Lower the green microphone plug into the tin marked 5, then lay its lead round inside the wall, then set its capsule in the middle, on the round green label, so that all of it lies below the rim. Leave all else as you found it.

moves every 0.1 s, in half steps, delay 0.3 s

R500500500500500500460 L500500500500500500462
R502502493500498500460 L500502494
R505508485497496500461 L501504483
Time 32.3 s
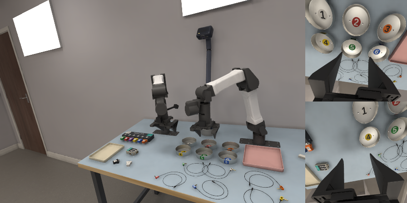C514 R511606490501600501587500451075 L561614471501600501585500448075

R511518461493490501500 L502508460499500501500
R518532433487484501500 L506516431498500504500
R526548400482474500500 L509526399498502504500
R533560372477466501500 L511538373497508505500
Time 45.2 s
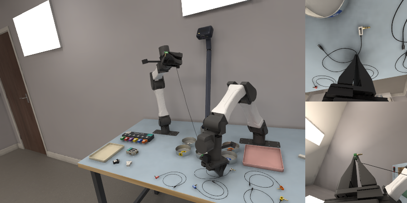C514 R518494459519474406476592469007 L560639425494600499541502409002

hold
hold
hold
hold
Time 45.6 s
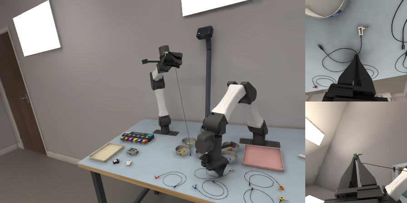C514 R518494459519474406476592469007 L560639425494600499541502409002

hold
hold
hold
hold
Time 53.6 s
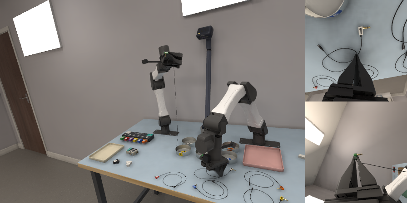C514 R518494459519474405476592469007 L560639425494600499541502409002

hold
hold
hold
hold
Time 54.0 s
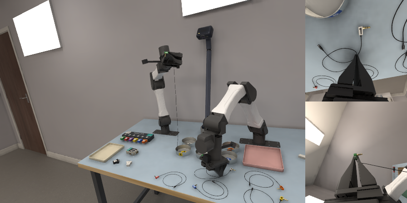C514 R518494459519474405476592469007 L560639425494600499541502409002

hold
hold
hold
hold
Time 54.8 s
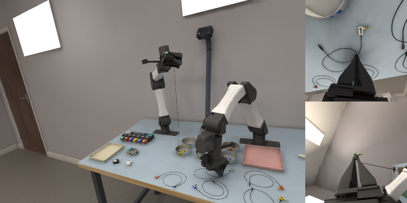C514 R518494459519474405476592469007 L560639425494600499541502409002

hold
hold
hold
hold
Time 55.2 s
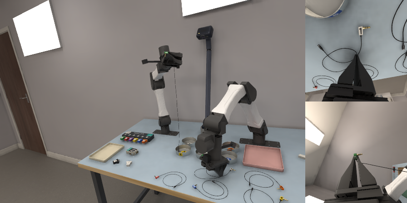C514 R518494459519474405476592469007 L560639425494600499541502409002

hold
hold
hold
hold
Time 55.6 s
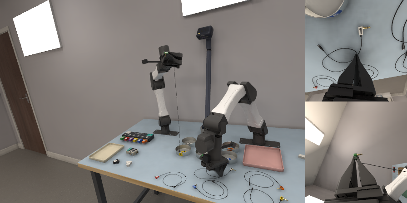C514 R518494459519474405476592469007 L560639425494600499541502409002

hold
hold
hold
hold
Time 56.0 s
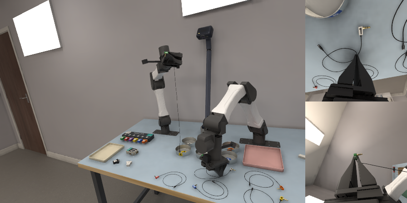C514 R518494459519474405476592469007 L560639425494600499541501409002

hold
hold
hold
hold
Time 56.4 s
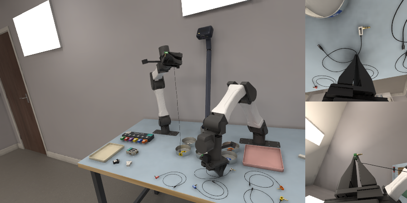C514 R518494459519474405476592469007 L560639425494600499541501409002

hold
hold
L501528499500500500517
hold
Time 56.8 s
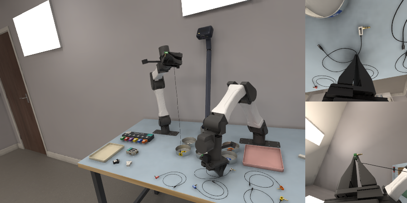C514 R518494459519474405476592469007 L560639425494600499541501409002

hold
L498528510
R498490510 L498524510506498500500
R494496505497500503500 L498514510504496502500
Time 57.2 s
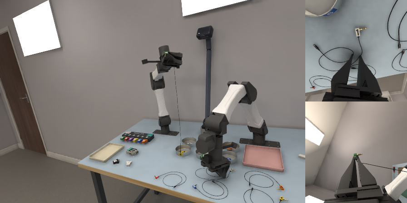C514 R518494459519474405476592469007 L560639423494600497541499409019

R490508498500502503500 L499500511504490502500
R481526485507506505500 L501474513503480503500
R475550472512508505500 L503448513501468504500
R471574461519508507500 L509420516501458507500
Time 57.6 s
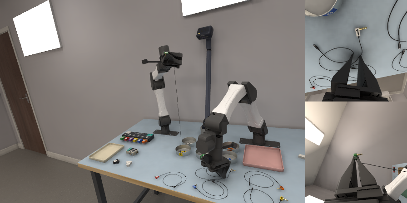C514 R518494459519474405476592470007 L561639423494600497542499409019

R473596460528508507500 L513396515499452508500
R484614476535504509500 L516384510496446511500
R499618501538500509500 L522388504495444512500
R514612533538494509500 L532404506496442511500
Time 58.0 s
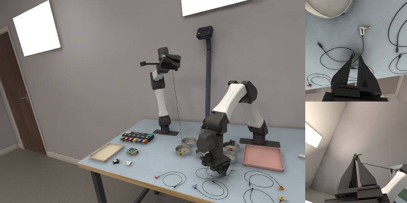C514 R513501456515479403473593476007 L562634425495600497553500415019

R526592563535488509500 L538424509498444507500
R540570579528484507500 L536442511500450506500
R558560574525478507500 L535456512501456504500
R573568553526474509500 L530472513501466501500
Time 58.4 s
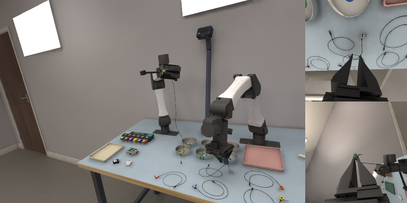C514 R513517456516497401471595492007 L565621425490599492572502430019

R584580522531474510500 L528482513503474500500
R590588490532476512500
R590588469530478513500
R585584449530482513500
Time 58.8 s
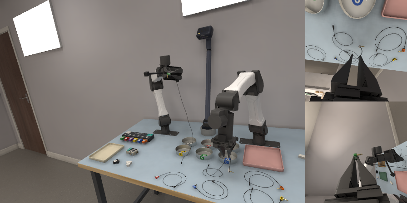C514 R522521466526504404470595495007 L568616426489599491582504443019

R576576435528486513500
R566560423525492510500
R550542418519496507500
R534534411520502504500
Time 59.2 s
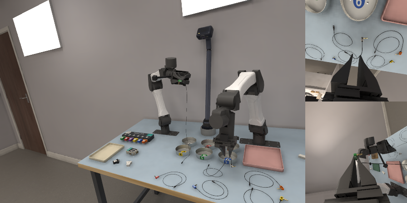C514 R535533460535519408466594506007 L568616426490599491584504446019

R519536406520506501500
R503544401524510500500
R488552396527516497500
R468558395532520493500
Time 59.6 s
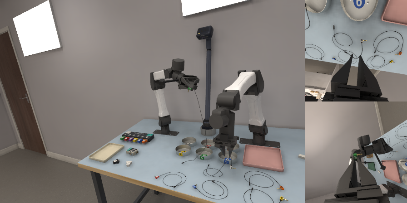C514 R541538447535527411463592513007 L568616426490599491584504446019

R453564395535526491500
R434570401538530485500
R419578409539534481500
R403586417538538477500
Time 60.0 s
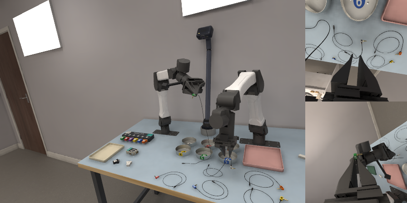C514 R539543431529536411466591525007 L568616426490599491584504446019

R394592431536542471500
R396594448533542465500
R399588464528544462500
R406578479522544459500
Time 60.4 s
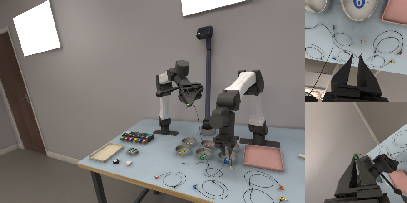C514 R527550417519544412479589541007 L568616426490599491584504446019

R411568490518544457500
R415558498514544456500
R416554505511544455500
R417554512514544456500
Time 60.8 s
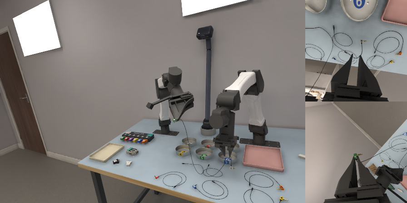C514 R513561412509551415503586552007 L568616426490599491584504446019

R418558522515544457500
R421558532518544457500
R426560544521544457500
R431560555524544458500
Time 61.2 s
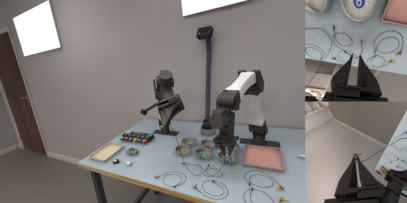C514 R500564413502552415529581550007 L568616426490599491584504446019

R438552560524542460500
R449544561524540463500
R460532554520534469500
R473522545516526475500
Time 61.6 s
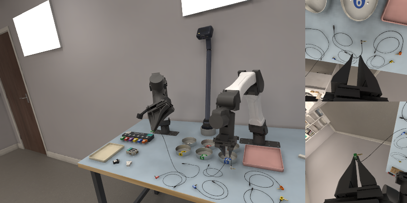C514 R489570418495558419552571548007 L568616426490599491584504446019

R481508533511520482500
R489504521
hold
hold
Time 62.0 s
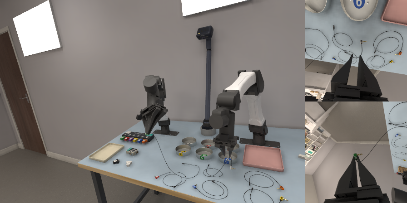C514 R484574424492565425566560545007 L568616426490599491584504446019

hold
hold
hold
hold
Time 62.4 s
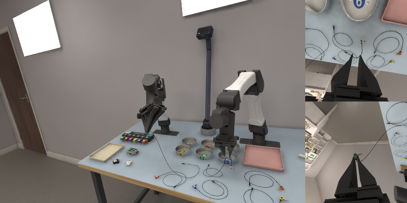C514 R484574425492566425568558544007 L568616426490599491584504446019

hold
hold
hold
hold
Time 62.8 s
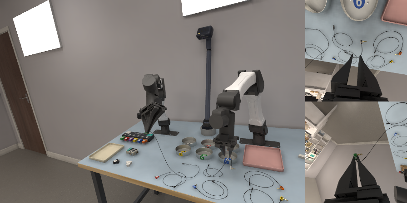C514 R484574425492566426568558544007 L568616426490599491584504446019

hold
hold
hold
hold
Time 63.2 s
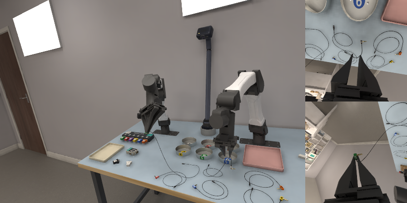C514 R484574425492566426568558544007 L568616426490599491584504446019

hold
hold
hold
hold
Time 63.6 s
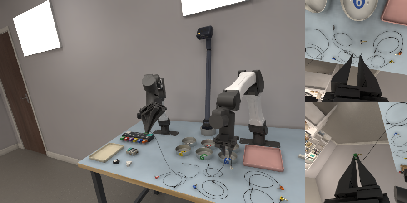C514 R484574425492566426568558544007 L568616426490599491584504446019

hold
hold
hold
hold
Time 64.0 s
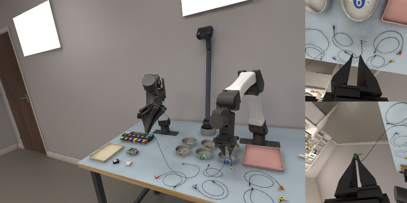C514 R484574425492566426568558544007 L569616426490599491584504446019

hold
hold
hold
hold
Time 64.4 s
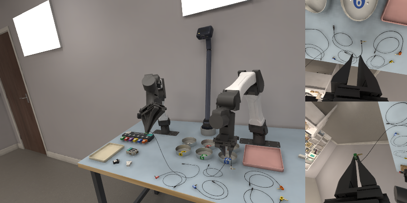C514 R484574425492566426568558544007 L569616426490599491584504446019

hold
R496506501501502499500
hold
hold
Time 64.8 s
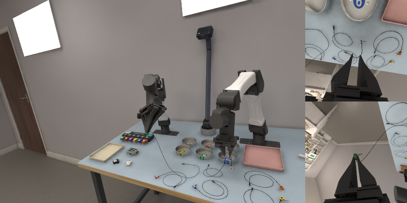C514 R484574425492566426568558544007 L569616426490599491584504446019

hold
hold
hold
hold
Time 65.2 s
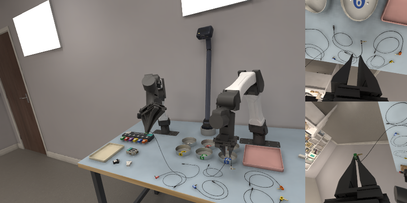C514 R484574425492566425568558544007 L569616426490599491584504446019

hold
hold
hold
hold
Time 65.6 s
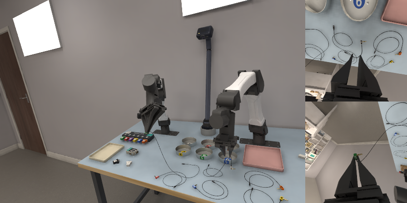C514 R484574425492566425568558544007 L569616426490599491584504446019

hold
hold
hold
hold
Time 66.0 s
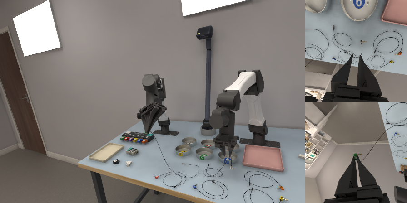C514 R484574425492566425568558544007 L569616426490599491584504446019

hold
hold
hold
hold
